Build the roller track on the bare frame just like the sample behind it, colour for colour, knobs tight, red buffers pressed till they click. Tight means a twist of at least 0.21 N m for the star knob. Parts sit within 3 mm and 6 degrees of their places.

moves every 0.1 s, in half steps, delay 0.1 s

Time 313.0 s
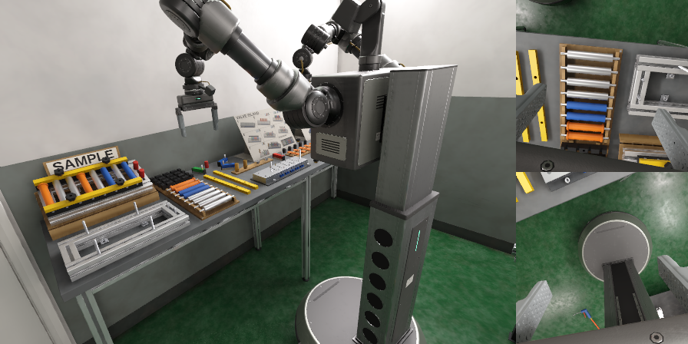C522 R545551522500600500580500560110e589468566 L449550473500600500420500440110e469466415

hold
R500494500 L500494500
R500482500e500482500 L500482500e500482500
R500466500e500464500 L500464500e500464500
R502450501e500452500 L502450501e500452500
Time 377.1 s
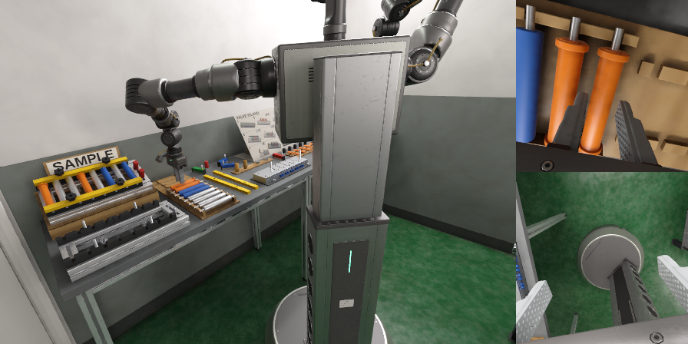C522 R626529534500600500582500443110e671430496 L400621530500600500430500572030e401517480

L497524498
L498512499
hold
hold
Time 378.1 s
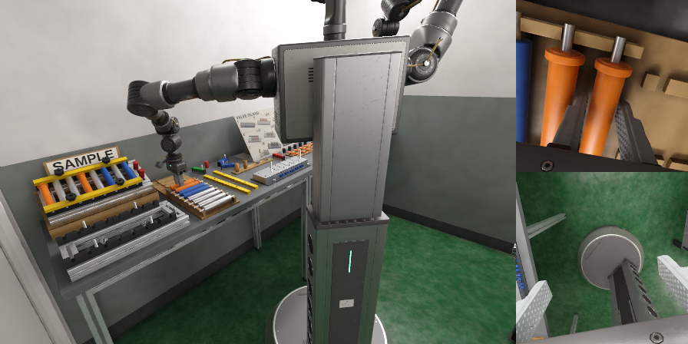C522 R626529534500600500582500443110e671430496 L399627529500600500430500572030e401519481

hold
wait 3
L502482501
L501460498500498500500
L498430489500494500500
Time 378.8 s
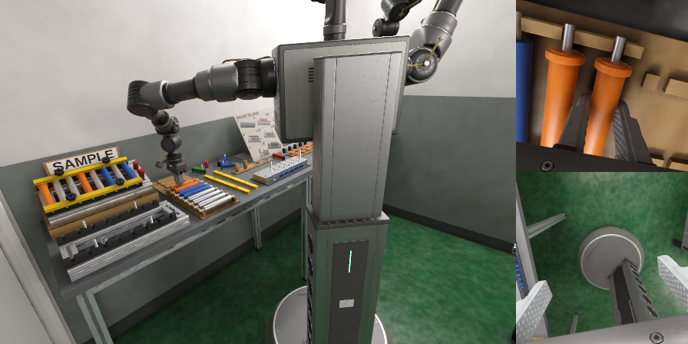C522 R625529534500600500582500443110e671430496 L400626529500600500430500572024e401519481

L495410475500486500500
L490412454500474500500
L485428437500466500500
L483448436500464500500
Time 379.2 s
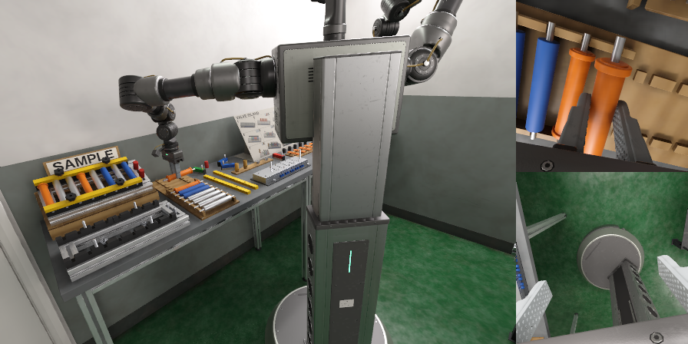C522 R626529534500600500582500443110e671430496 L399610525500600500424500565024e400513471

L487460445500470500500
L491472463500478500500
L494482477498486499500
L498490489498492499500
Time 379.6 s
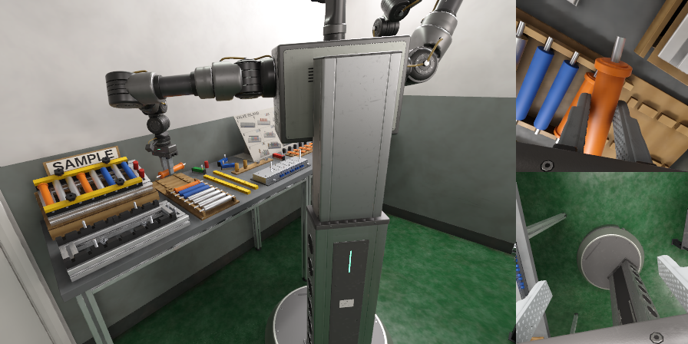C522 R625529534500600500582500443110e671430496 L396602514499600500412499547024e399510458

L498496496
hold
hold
hold
B498500505
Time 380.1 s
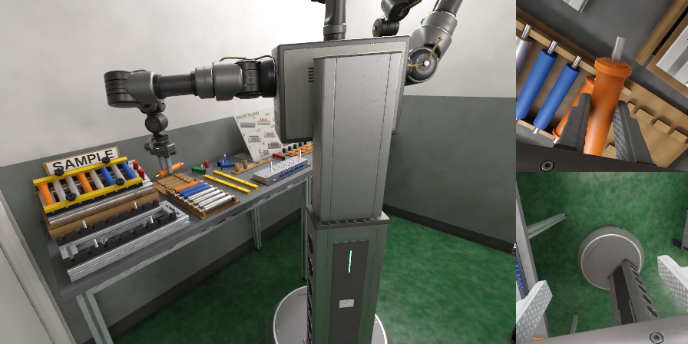C522 R625529534500600500582500443110e671430496 L395601512500600500410500544024e399509456

B491500519
R500500500 L499498497 B483499538
L498498492 B476499554
L497498486 B474499559
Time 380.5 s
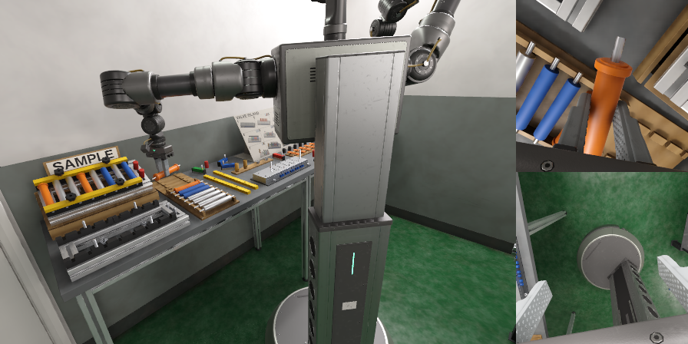C522 R622529535500600500585500447110e669430498 L393601502500600499408500540024e400509445

L500500493503500499500 B476499553
R502500501 B482499541
B491500521
R503504509 L502498511
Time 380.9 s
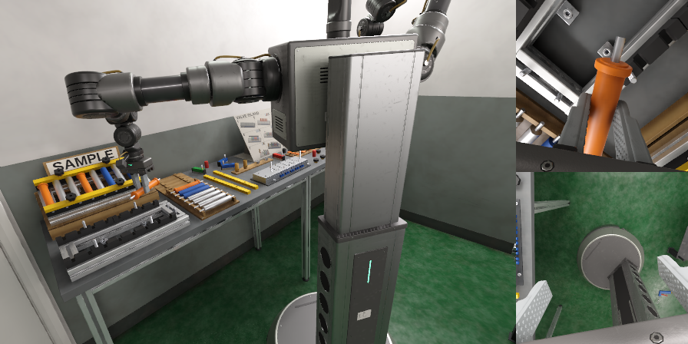C522 R609528531500600501592500461110e662430505 L388601463500600501403500525024e404509410

L502498511
R502502504
hold
hold
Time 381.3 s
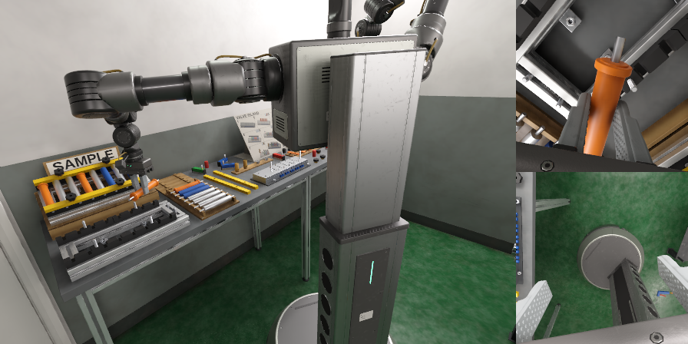C522 R609529533500600500592500462110e661430505 L389601464500600500403500525024e404509409

hold
hold
hold
hold
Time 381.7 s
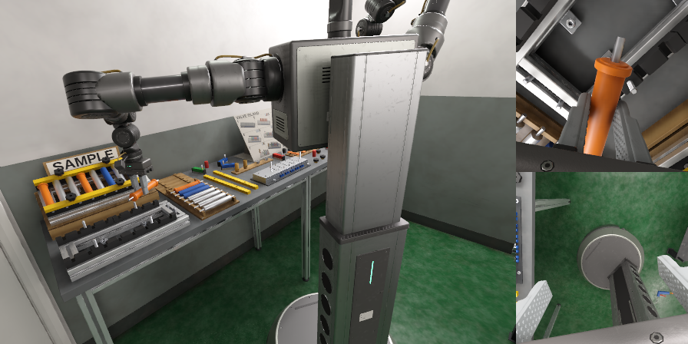C522 R609529532500600500592500462110e662430505 L389600463500600500403500524024e404509409

hold
L491498482500492500500
L478498461502480501500
L458498433502466501500
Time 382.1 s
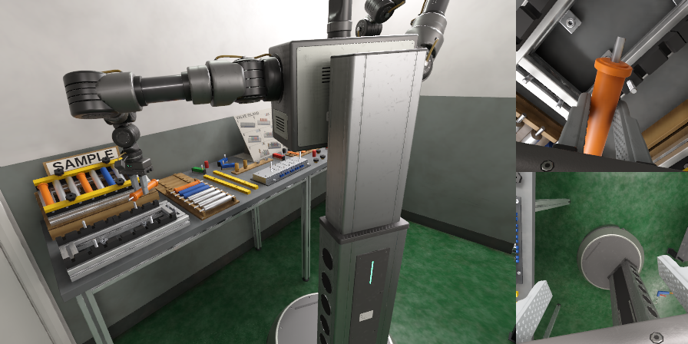C522 R609529533500600500592500462110e662430505 L388601462500600500403500523024e404509409

L445500410503454502500
L437500394503446502500
L432498386503444502500
L433498389503444502500e524496451
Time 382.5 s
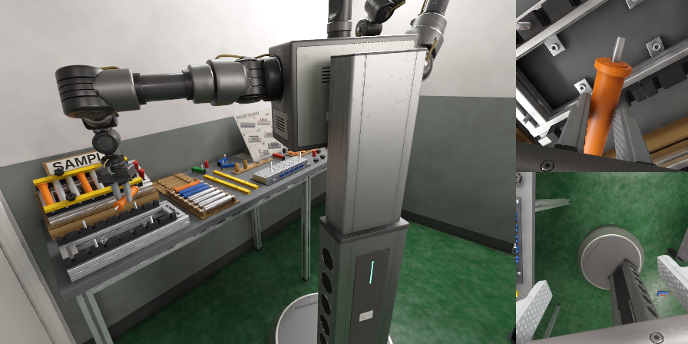C522 R609529533500600500592500462110e662430505 L378601446499600502400499493024e408507398

L432498391503444502500e520502463
L437500397504446501500
L441500405504450501500
L448504416502458501500
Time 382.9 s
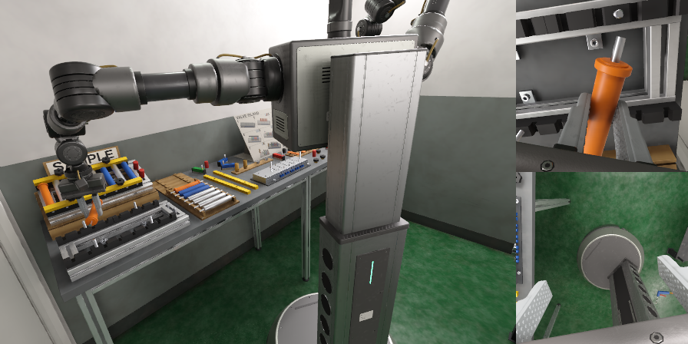C522 R609529533500600500592500462110e662430505 L365601424497600504410499456024e412506390

L458508430502466501500
L467516449502472501500
L474526463502478501500
L485542480500488500500
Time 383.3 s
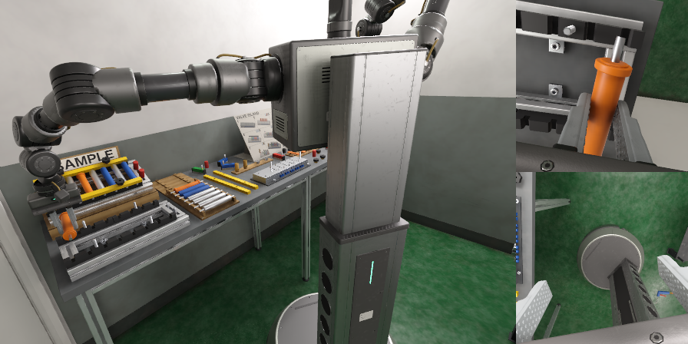C522 R609529532500600500592500462110e662430505 L356603409496600505425500434024e412507390

L491552492
L497542501
L499526502
hold
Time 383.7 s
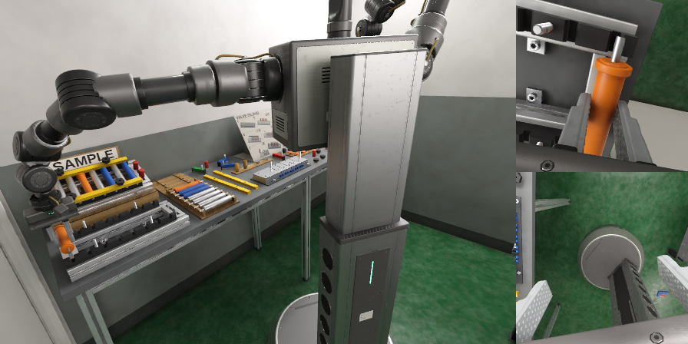C522 R609529533500600500592500462110e662430505 L353612406496600505428500430024e410511395

hold
hold
hold
hold
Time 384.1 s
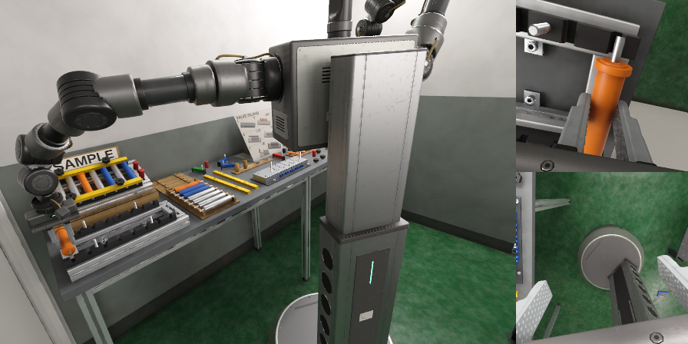C522 R609529533500600500592500462110e662430505 L353613406496600505428500430024e410511395

L499506502
L501512503
L502512501
L504510498
L504510498497498498500
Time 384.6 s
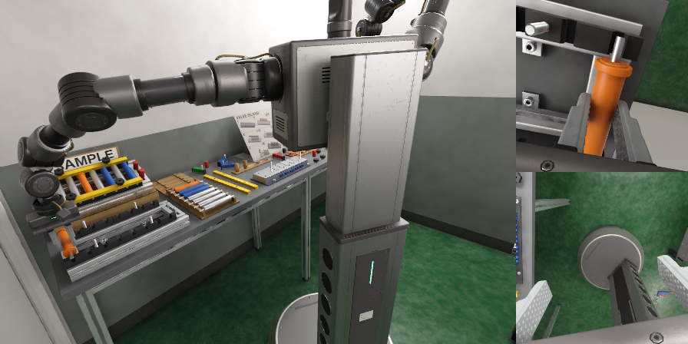C522 R609529533500600500592500462110e662430505 L353615407496600505428500431024e409512396

L503512499493500496500
L499516502495500494500
L497518501495500494500
L499512502
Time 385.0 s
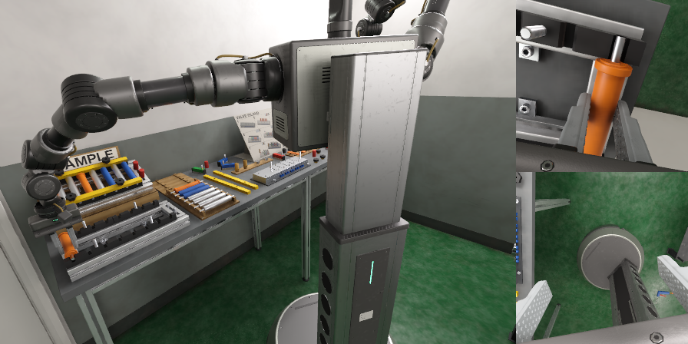C522 R609529532500600500592500462110e662430505 L354618406499600502428500430024e408513400

hold
hold
hold
hold
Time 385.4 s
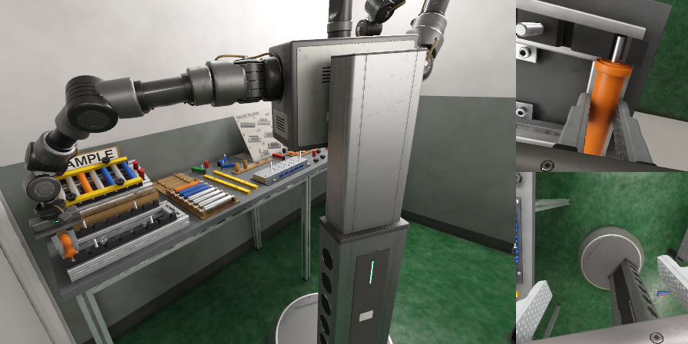C522 R609529533500600500592500462110e662430505 L353619407500600500428500430024e406514403

L500502500500500500510
L500502500500500500506
hold
hold
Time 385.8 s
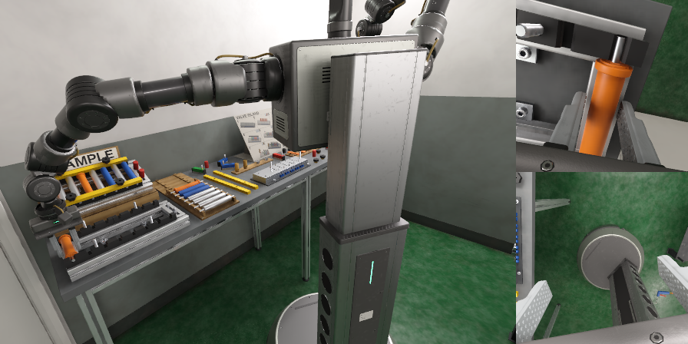C522 R609529533500600500592500462110e662430505 L353619406500600500428500430031e406514403

hold
hold
L500488500
L500468500
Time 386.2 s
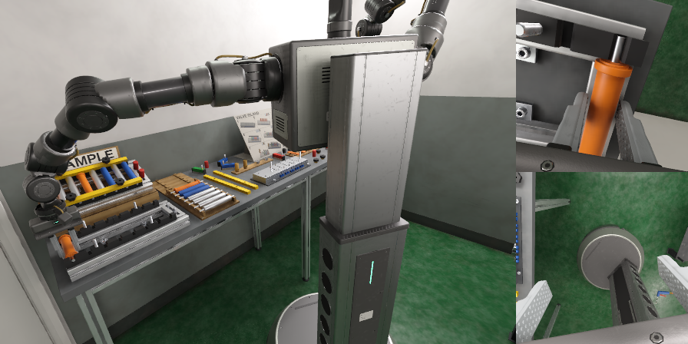C522 R609529533500600500592500462110e662430505 L353619407500600500428500430030e406514403

L508442510500504500500
L524416526500512500500
L544416552500524500500
L565444578500538500500
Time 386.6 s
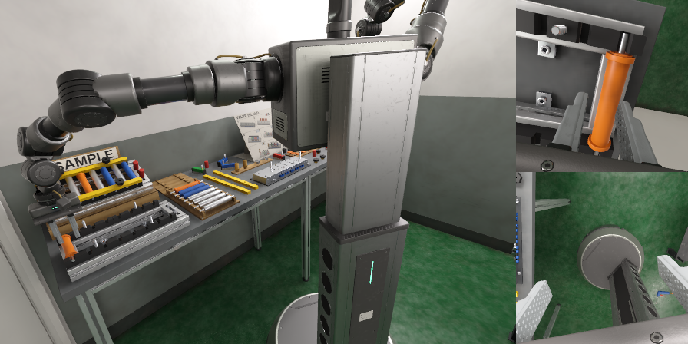C522 R609529533500600500592500462110e662430505 L356607410500600500425500434030e409510397

L581478601500548500500
L586496609500550500500
L586502609500550500500e496504509
L588502608501552498500e490508522
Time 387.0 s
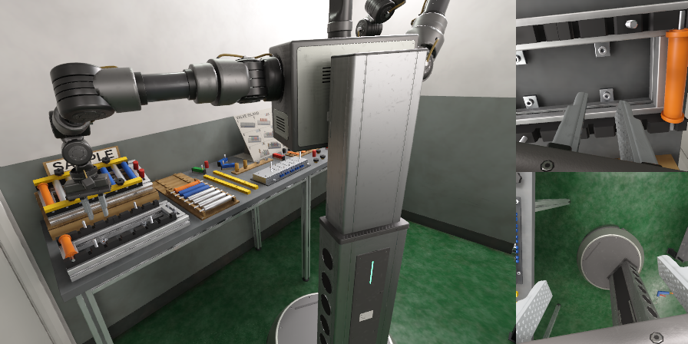C522 R609529533500600500592500462110e662430505 L371602429499600500408499461030e412507391

L588502608501552498500e482510534
L589500607501552498500e476508546
L588500608500550500500e472510559
L587500607498550499500
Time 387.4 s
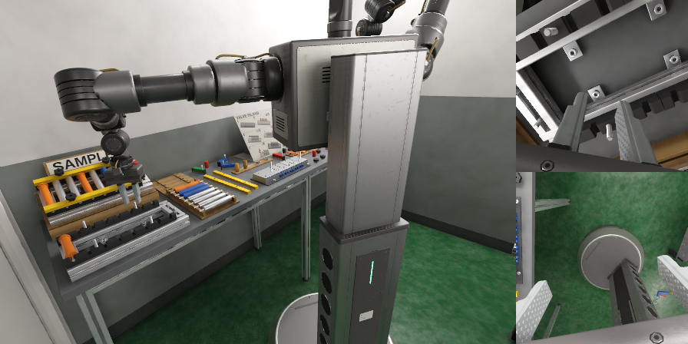C522 R609529532500600500592500462110e662430505 L389602451499600500400499496030e409508397

L585502606499550497500
L587500607501550498500
L586500604501550498500
L586498604500550500500
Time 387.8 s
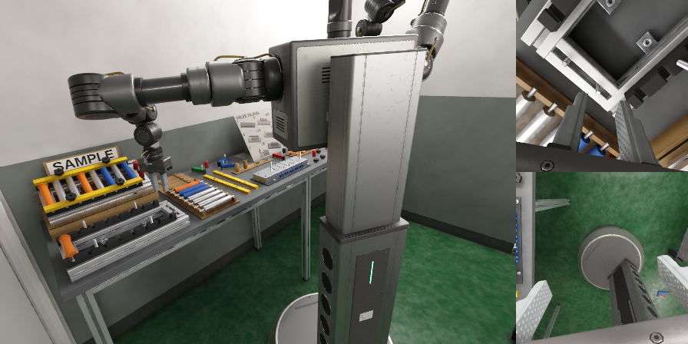C522 R609529533500600500592500462110e662430505 L406602472499600500405499531030e403511414

L581500598500546500500
L575502592500544500500
L565508578498538499500e501506605
L554514566500532500500
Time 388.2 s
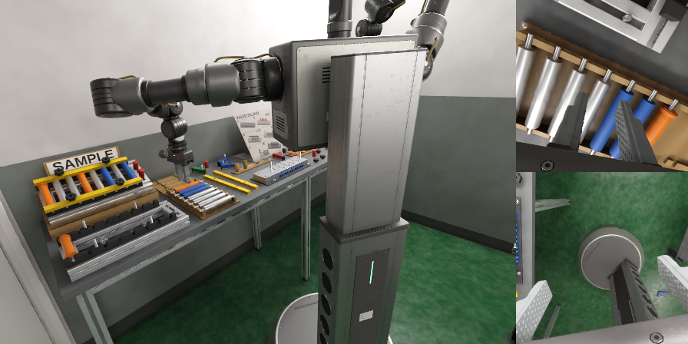C522 R609529533500600500592500462110e662430505 L422602492499600500419500559030e400514437

L538522550501522498500
L528532534501516498500
L517542521500510500500
L508556510
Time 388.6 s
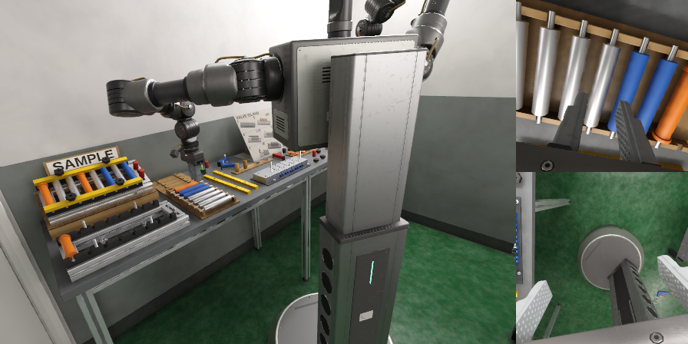C522 R609529533500600500592500462110e662430505 L429608501500600500429500571030e402516452

L502554501
L498538499
L500520500
hold
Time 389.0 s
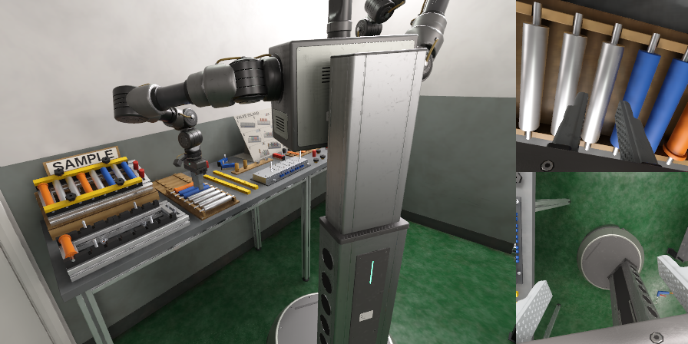C522 R609529533500600500592500462110e662430505 L430617502500600500430500571030e403521455

hold
hold
L496510495
L493524493
L492534490
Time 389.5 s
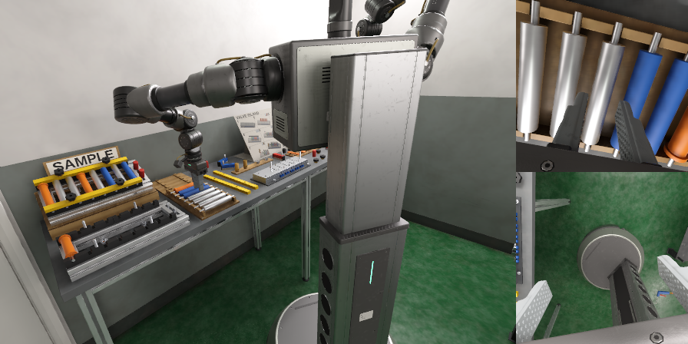C522 R609529533500600500592500462110e662430505 L430618502500600500430500572030e403521455

L493536493
L496532495
L497524498
L498512499
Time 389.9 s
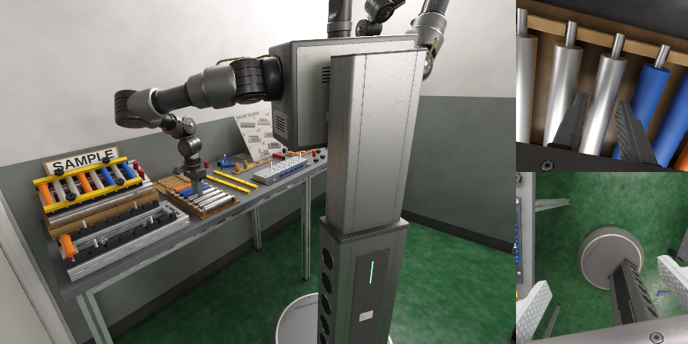C522 R609529533500600500592500462110e662430505 L428625500500600500430500572030e403525455

hold
hold
L501500498501500498484
hold
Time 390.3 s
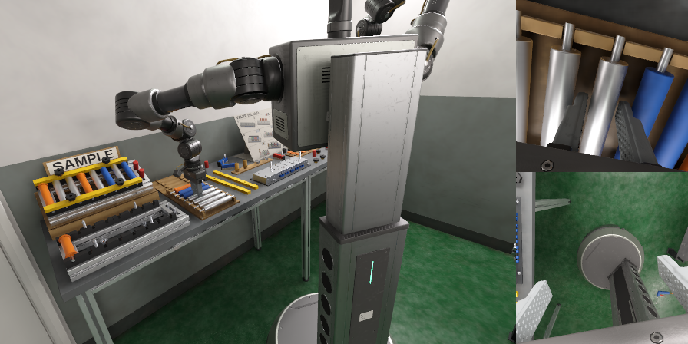C522 R609529533500600500592500462110e662430505 L428626500500600500430500572030e403525455

hold
hold
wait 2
L500480500
L497456498500502500500
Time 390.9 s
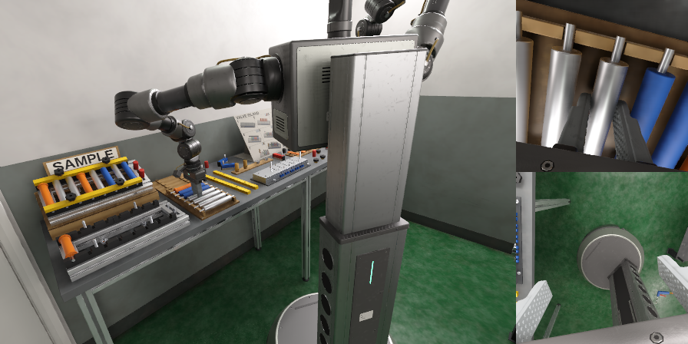C522 R609529533500600500592500462110e662430505 L428627500500600500430500572024e403525454

L491422492500506500500
L482398480500512500500
L465392462500522500500
L449402444498530499500
